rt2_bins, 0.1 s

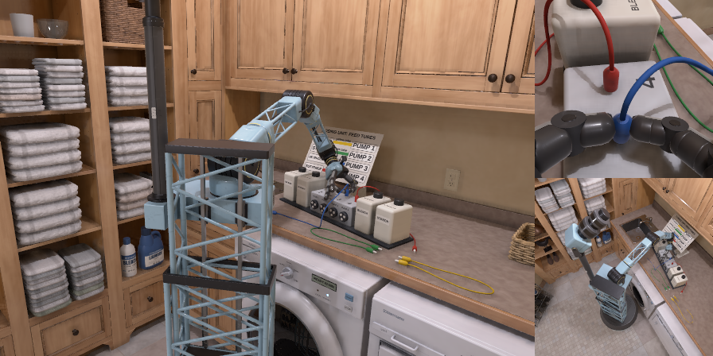R 674 -392 1102, -71 -42 -57, -54 84 5, 10, tips 0 -19 157, 30 98 175, 0 14 160, -30 105 173. Base. Camera -1172 -322 1669, 95 16 -27, 18 -98 2

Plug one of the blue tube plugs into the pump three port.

0 128 128 127 128 128 128 255 128 128 128 128 128 128 128 128 128 128 128 128 128 128 128
